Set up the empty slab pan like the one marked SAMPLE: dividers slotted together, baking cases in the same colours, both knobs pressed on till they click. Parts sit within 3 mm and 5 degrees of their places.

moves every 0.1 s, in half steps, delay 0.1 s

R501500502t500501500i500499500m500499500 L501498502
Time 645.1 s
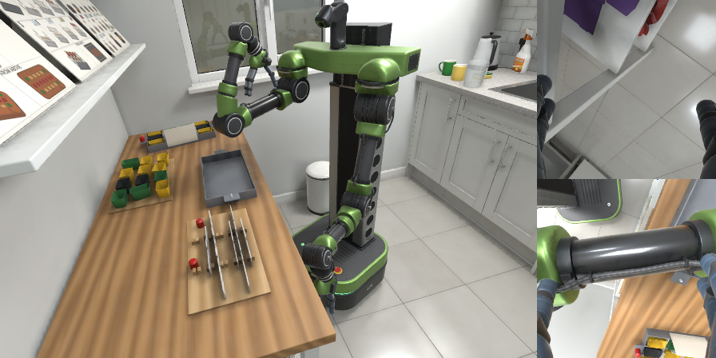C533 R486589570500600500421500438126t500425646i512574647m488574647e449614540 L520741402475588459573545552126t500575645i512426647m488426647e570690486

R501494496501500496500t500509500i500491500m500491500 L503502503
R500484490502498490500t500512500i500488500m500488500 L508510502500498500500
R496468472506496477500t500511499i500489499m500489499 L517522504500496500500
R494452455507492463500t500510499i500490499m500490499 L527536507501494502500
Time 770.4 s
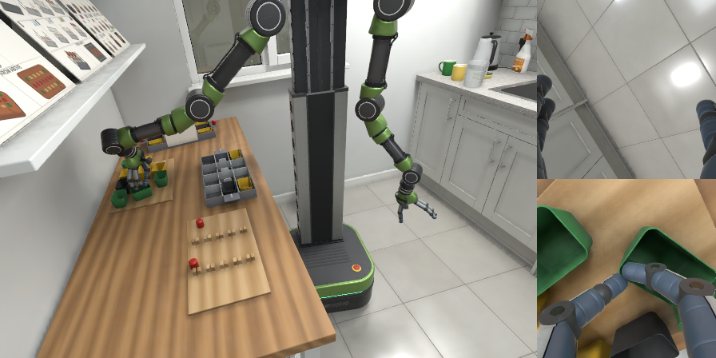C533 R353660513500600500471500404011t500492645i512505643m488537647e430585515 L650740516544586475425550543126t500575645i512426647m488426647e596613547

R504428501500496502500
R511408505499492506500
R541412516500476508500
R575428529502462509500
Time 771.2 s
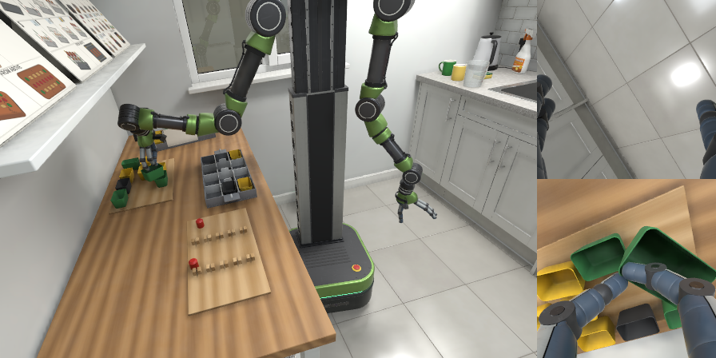C533 R370640519496600501499501400011t500493645i512505643m488537647e452602520 L650740516544587475425550543126t500575645i512426647m488426647e596613547

R663492564506436493500
R663494564505434495500
R664494562505432497500
R664494562505432497500
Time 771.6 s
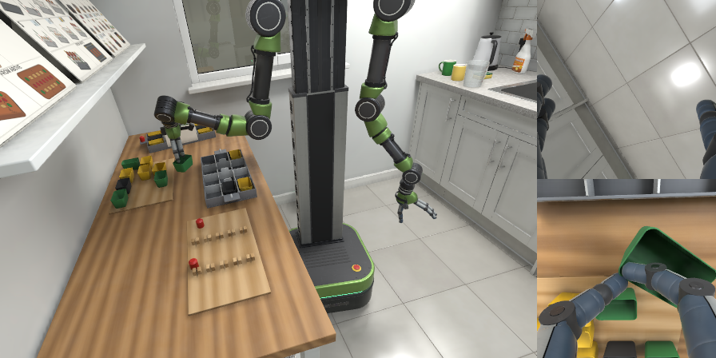C533 R397639530499600502535503406011t500493645i512505643m488537647e479612527 L650740516544586475425550543126t500575645i512426647m488426647e595613547

R660496560505432497500
R656500561505434497500
R649508557505438497500
R640518552505442497500
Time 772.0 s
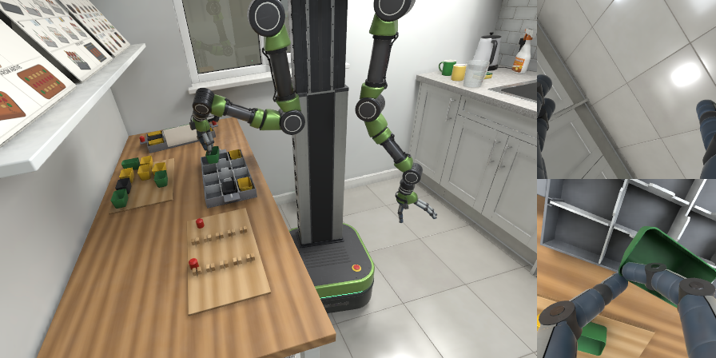C533 R426639541499600505571504430011t500493645i512505643m488537647e521611532 L650740516544587475425550543126t500575645i512426647m488426647e595613547

R613526542504452499500
R580534528502466499500
R546532515502480500500
R521524507
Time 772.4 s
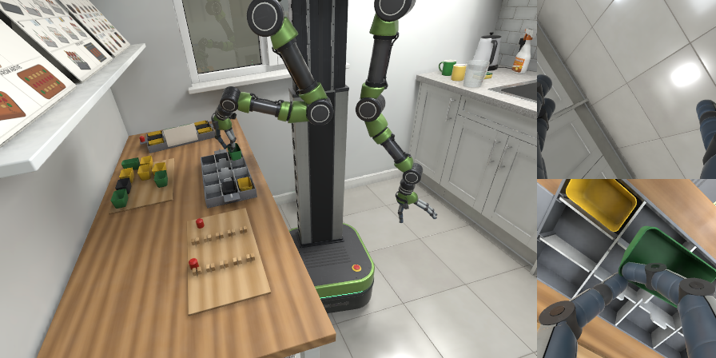C533 R441643546498600506584505447011t500493645i512505643m488537647e540604527 L650741516544587475425550543126t500575645i512426647m488426647e595613547

hold
hold
R500500502
hold
R500502502
